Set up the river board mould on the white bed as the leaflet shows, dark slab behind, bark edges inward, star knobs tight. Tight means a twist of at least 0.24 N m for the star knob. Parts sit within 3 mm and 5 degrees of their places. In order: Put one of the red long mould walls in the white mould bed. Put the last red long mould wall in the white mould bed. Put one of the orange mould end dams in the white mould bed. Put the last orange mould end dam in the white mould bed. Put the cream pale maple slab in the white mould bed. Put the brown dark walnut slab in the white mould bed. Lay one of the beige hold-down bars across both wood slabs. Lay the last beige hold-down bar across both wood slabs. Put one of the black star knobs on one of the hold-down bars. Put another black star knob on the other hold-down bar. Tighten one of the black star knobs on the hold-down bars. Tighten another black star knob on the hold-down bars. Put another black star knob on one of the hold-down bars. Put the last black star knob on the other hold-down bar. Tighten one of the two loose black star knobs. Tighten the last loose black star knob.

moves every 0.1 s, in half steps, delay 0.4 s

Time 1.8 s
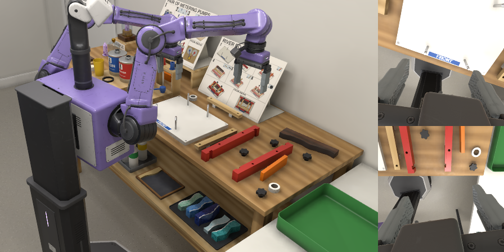C531 R558650572500600500577500436094e476609566 L486682664500600500577500436094e404618649

hold
R500494500 L500494500
R500480500e500482500 L500482500e500482500
R500462500e500464500 L500462500e500464500
R500444500e500448500 L500444500e500448500
R497434499e501442497 L497432499e499440498
R497434499e501440497 L497434499e499440498
R500440500e500440500 L500440500e500440500
R500456500e499446503 L500458500e501446502
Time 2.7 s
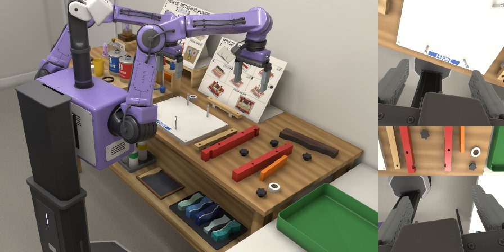C531 R559648572500600500577500436094e476607565 L486680664500600500577500436094e404616649

hold
L500490500
hold
hold
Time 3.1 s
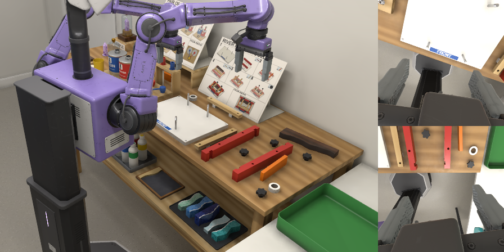C531 R558638572500600500577500436094e476598565 L486670664500600500577500436094e404607649

hold
hold
R500500500
R503502497497498499500
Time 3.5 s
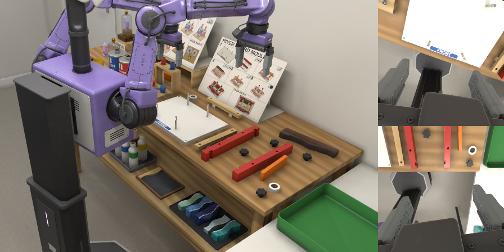C531 R558635572500600500577500436094e476593566 L486667664500600500577500436094e404603649

R507508491495494498500
R512514482489490496500
R519522472485484496500e505500496
R526528460478478494500e508500492
R534534453473472492500e509498490
R542540445467464490500e509498492 L500500500
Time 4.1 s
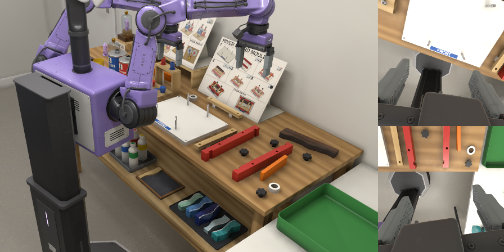C531 R559635572501600499578499437094e476593566 L486667664500600500577500436094e404603649

R549544442462456488500e511500491
R556546439458446488500e511500491
R566546441453438488500e515500489
R575546446450428489500e517500488
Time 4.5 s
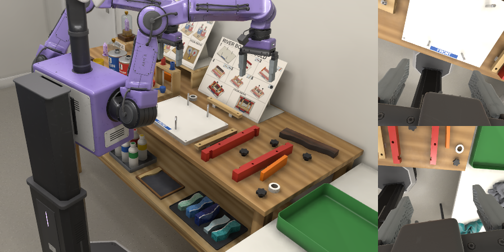C531 R563640566505599488584490447094e477593565 L486667664500600500577500436094e404603649

R583546455447420488500e519500488
R588548473445410489500e519500488
R593548495445400489500e518500486
R594552521443390490500e520502485
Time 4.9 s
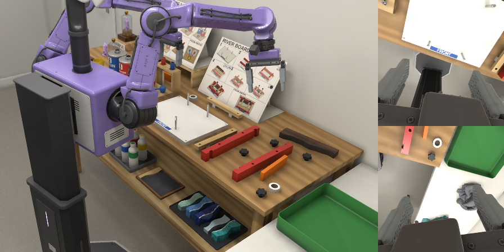C531 R572647557516594469594476476094e479593563 L486667664500600500577500436094e404603649

R592556552446380491500
R582562584447370493500
R565570620449360494500
R541578655453352492500
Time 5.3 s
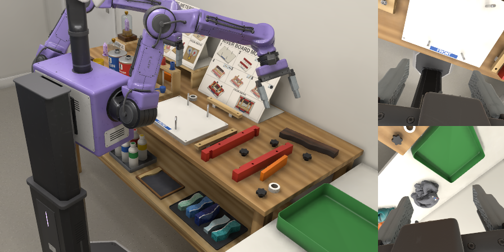C531 R585654552539582457592472529094e482593561 L486667664500600500577500436094e404603649

R511584687456342493500
R475586714457332492500
R437586732458320490500
R400580737456308484500
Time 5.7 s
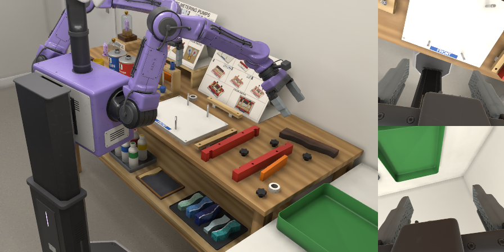C531 R598664564566569472551486585094e486594559 L486667664500600500577500436094e404603649

R376570721455302476500
R369558685455306467500e562524467
R376548636457316460500e567528464
R395544589459332455500e570534461
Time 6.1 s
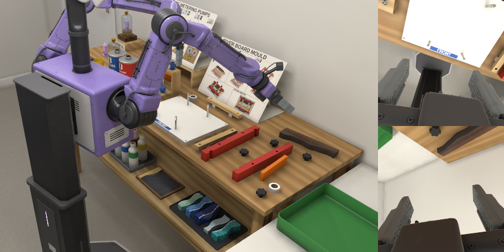C531 R595677595573565520467509594094e490595556 L486667664500600500577500436094e404603649

R415544545459344450500e568536462
R435548511461356449500e566540465
R451552482461364449500e562540467
R469558459460374452500e556542469
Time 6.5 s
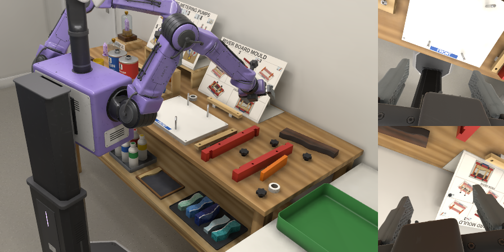C531 R577685623540566563409536521094e498598552 L486667664500600500577500436094e404603649

R483560440460382452500e552542469
R497562423459390457500e548542470
R511560410458396459500e543540473
R523558403458406464500e539538474
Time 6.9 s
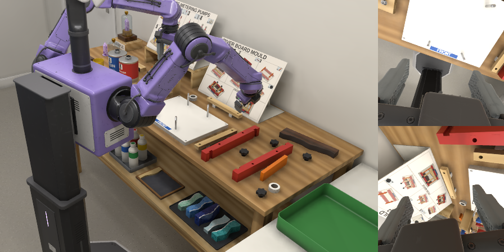C531 R567693626508574567435554447094e508603546 L486667664500600500577500436094e404603649

R534554398457414466500e534538479
R543546399459422470500e530536478
R548540399459430472500e526532480
R550534404463440475500e523530482
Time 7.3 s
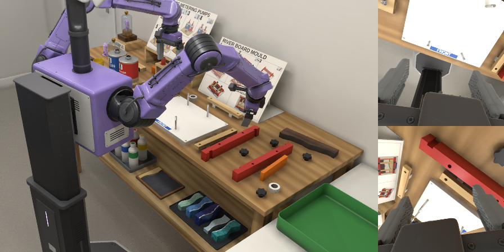C531 R566702615492587549490548413094e516609542 L486667664500600500577500436094e404603649

R549528411464448478500e520526485
R546522419468456481500e517522488
R542516430471462484500e513518490
R536512441476470489500e511516491
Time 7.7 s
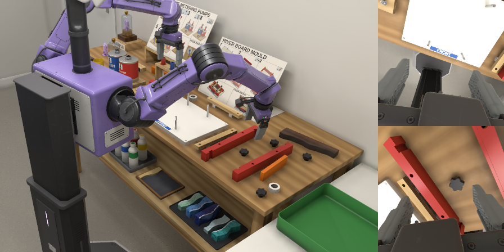C531 R572709600491596526534527410094e521615538 L486667664500600500577500436094e404603649

R529508455481478491500e508512494
R521506467486484493500e506508498
R513502479e504506498
hold
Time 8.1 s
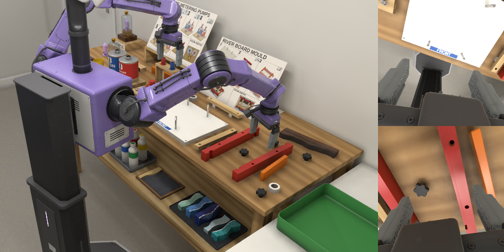C531 R579713587497600508557509418094e523619535 L486667664500600500577500436094e404603649

R503500497497498499500
R500500500
hold
hold
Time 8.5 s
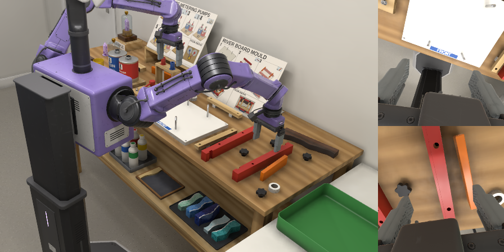C531 R583714582500600501564501423094e525621534 L486667664500600500577500436094e404603649

R500500500500500500460
R500500500500500500460
R500500500500500500460
R498500501500500500487
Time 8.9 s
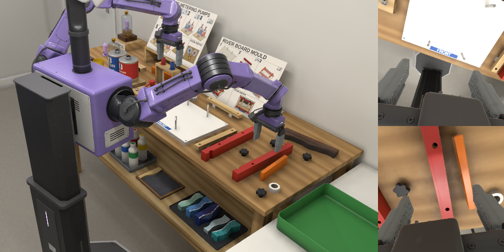C531 R583714582500600500564500424094e525621534 L486667664500600500577500436094e404603649

hold
hold
R500512500
R500540500
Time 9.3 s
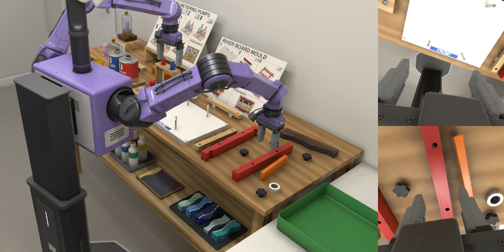C531 R583714582500600500564500424048e525621534 L486667664500600500577500436094e404603649

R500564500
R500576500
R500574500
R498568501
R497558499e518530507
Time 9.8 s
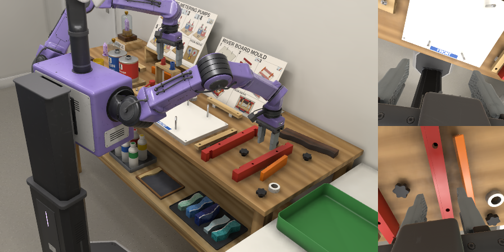C531 R583715582500600500564500424048e525621535 L486667664500600500577500436094e404603649

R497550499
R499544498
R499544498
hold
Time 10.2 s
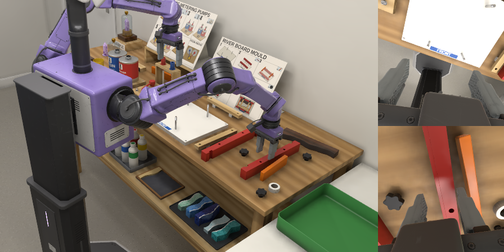C531 R583727582500600500564500424048e528626538 L486667664500600500577500436094e404603649

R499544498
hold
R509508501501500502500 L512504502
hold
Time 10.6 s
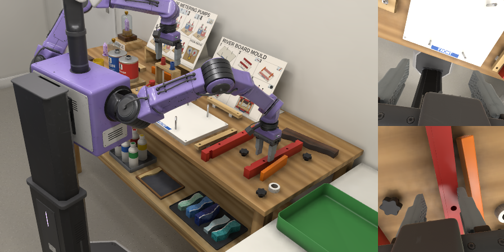C531 R583728582503600498565497424049e529627539 L485667664501600500577499436094e404603649

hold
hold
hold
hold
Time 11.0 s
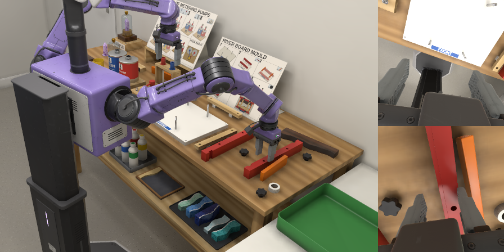C531 R583728582504600497565495424049e529627540 L485667664501600500577499436094e404603649

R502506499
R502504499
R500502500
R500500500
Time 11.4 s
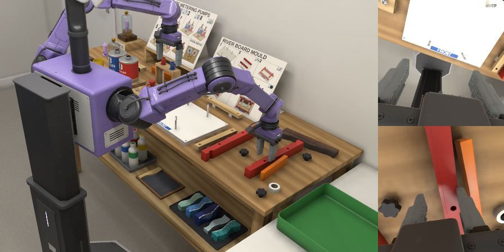C531 R584728582503600497565495424048e529626540 L486667664500600500577500436094e404603649

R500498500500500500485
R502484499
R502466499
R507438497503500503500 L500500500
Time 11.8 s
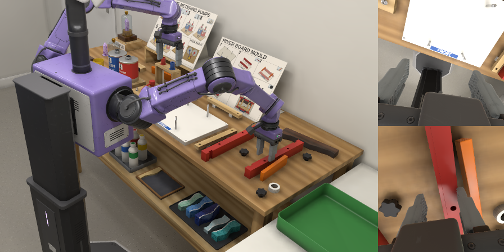C531 R584728582503600497565496424048e529626540 L486667664500600500577500436094e404603649

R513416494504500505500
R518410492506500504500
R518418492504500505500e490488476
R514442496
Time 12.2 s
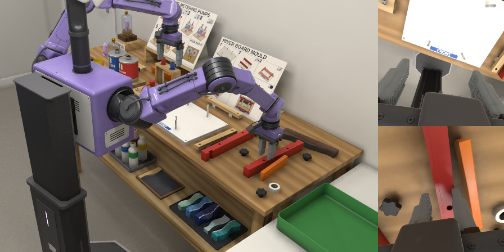C531 R584727582503600497565496424033e528625539 L486667664500600500577500436094e404603649

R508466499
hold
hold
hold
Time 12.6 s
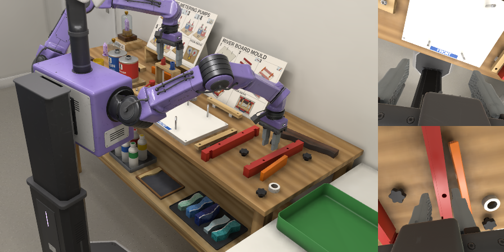C531 R586714581501600500565499424033e526622536 L486667664500600500577500436094e404603649

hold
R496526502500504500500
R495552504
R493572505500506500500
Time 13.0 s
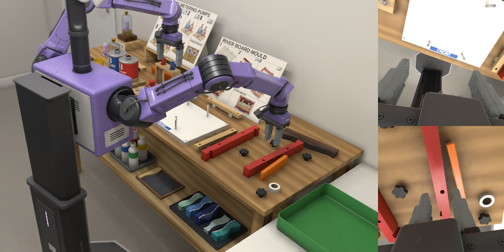C531 R587710581500600500565500424033e525622535 L486667664500600500577500436094e404603649

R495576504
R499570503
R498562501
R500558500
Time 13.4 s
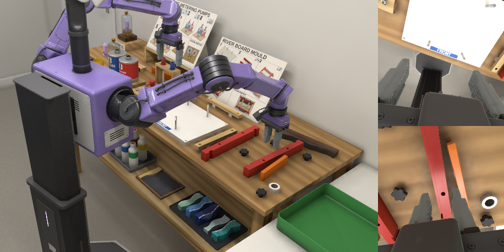C531 R587714581500600500564500423033e526622535 L486667664500600500577500436094e404603649

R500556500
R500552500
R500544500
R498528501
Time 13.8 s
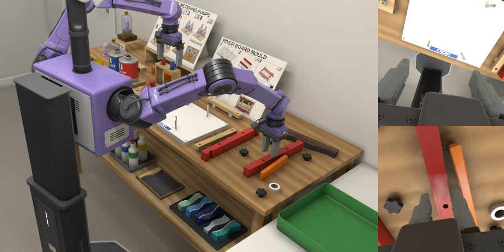C531 R586725582500600500563500422033e529626538 L486667664500600500577500436094e404603649

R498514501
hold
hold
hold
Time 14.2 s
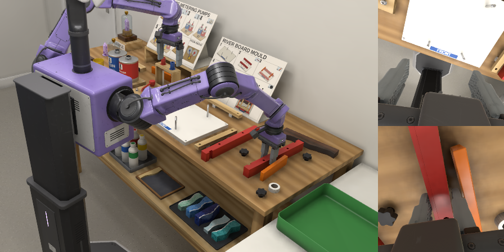C531 R587732582500600500562500422033e531630540 L486667664500600500577500436094e404603649

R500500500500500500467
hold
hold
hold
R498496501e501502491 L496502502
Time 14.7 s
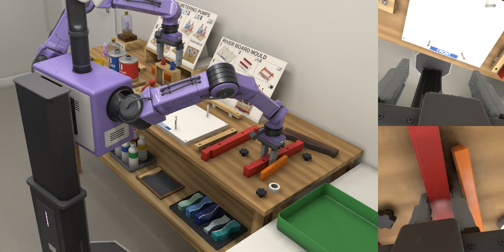C531 R586734582500600500563500422033e531631540 L486667664500600500577500436094e404603649

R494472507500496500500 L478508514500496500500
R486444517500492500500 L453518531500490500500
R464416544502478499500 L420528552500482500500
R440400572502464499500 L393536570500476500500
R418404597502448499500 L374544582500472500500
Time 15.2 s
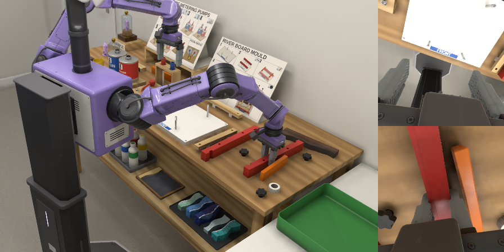C531 R586734582500600500563500422028e531631540 L486668664500600500577500436094e404603649

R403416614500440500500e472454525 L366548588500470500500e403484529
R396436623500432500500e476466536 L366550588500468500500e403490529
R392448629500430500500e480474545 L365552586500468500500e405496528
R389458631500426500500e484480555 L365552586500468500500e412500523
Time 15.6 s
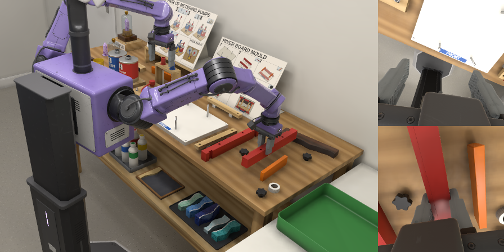C531 R581722588499600501571501430028e528626539 L475672672500600500583500444094e397600651

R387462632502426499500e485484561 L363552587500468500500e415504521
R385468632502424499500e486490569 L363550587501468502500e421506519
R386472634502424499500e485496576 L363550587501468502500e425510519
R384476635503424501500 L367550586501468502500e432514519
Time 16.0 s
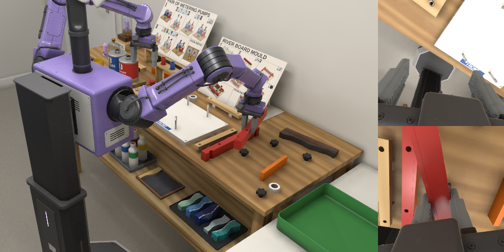C531 R566713607499600500591500459028e524619544 L455680685501600500591500458094e382598655

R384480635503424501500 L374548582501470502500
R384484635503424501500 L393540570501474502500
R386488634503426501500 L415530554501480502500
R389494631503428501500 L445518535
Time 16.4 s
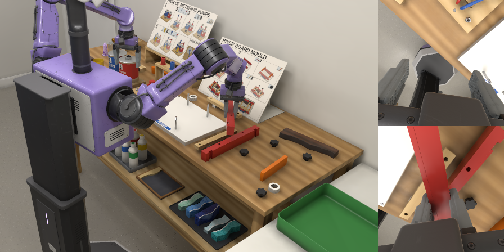C531 R549708627500600499600500498028e522617555 L435687699501600500597499474094e369599659

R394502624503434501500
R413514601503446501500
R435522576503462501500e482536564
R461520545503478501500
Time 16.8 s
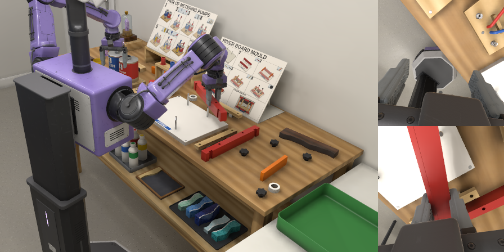C531 R531705647500600499593500537028e519619569 L419694709501600500599499487094e361601661

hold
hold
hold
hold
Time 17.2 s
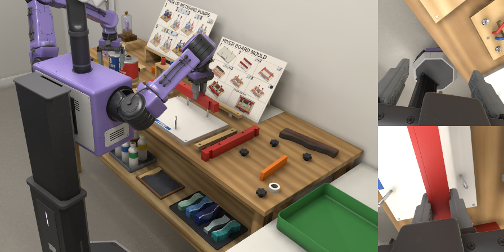C531 R518708662500600499579501562028e514623583 L416694711500600500599500489094e359602661

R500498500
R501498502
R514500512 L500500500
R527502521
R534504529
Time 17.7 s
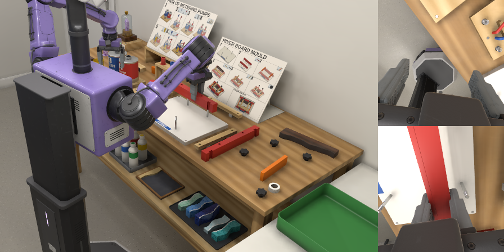C531 R517709664500600500577500564028e513625586 L416694711500600500599500489094e360601661

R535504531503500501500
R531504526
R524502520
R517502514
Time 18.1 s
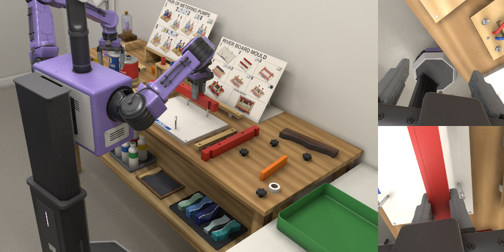C531 R519709666500600499577501564028e513627587 L416694711500600500599500489094e360601661

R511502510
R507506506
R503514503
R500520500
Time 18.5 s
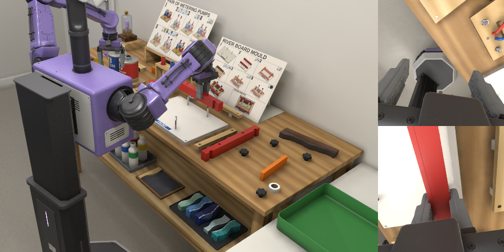C531 R524710670499600500577500564028e513631590 L416694711500600500599500489094e360601661

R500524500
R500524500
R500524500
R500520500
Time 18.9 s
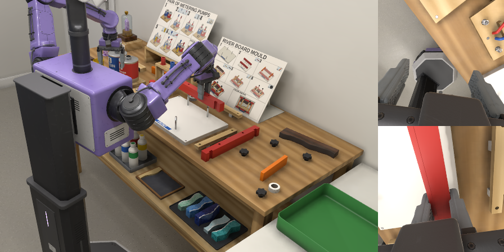C531 R525712671500600500577500564028e513633591 L416694711500600500599500489094e360601661

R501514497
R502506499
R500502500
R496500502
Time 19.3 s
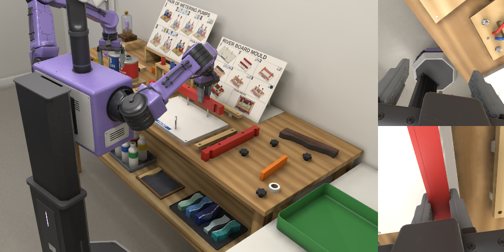C531 R525716671500600500577500564028e513634592 L416694711500600500599500489094e360601661

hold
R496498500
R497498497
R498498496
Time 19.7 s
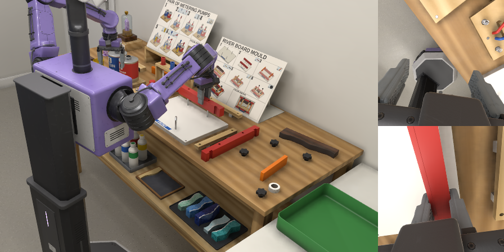C531 R525717671499600500577500564028e514635592 L416694711500600500599500489094e360601661

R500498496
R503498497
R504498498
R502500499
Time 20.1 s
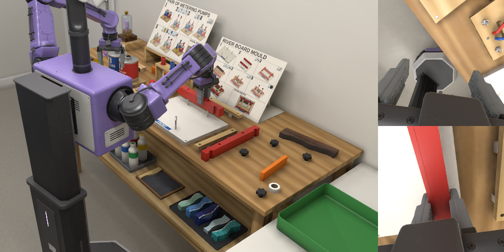C531 R525718671500600500577500564028e513635593 L416694711500600500599500489094e360601661

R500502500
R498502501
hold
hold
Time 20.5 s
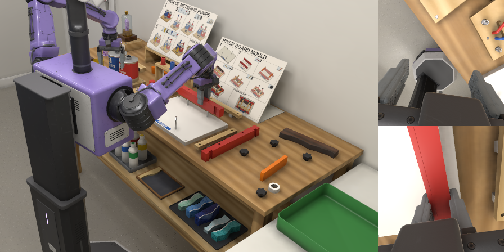C531 R525718671499600500577500564028e514635592 L416694711500600500599500489094e360601661

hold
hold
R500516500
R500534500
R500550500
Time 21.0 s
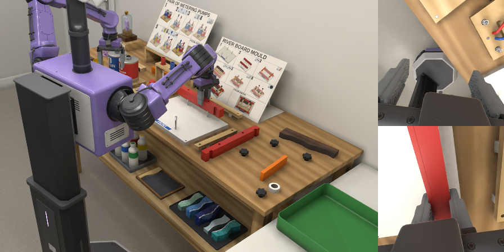C531 R525718671500600500577500564028e514635593 L416694711500600500599500489094e360601661

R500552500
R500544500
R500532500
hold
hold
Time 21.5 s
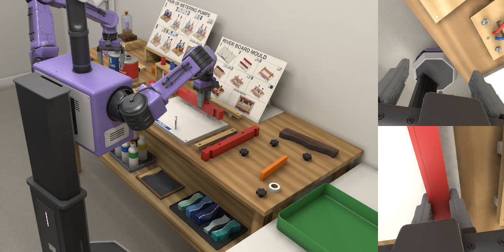C531 R525722671500600500577500564028e514637594 L416694711500600500599500489094e360601661

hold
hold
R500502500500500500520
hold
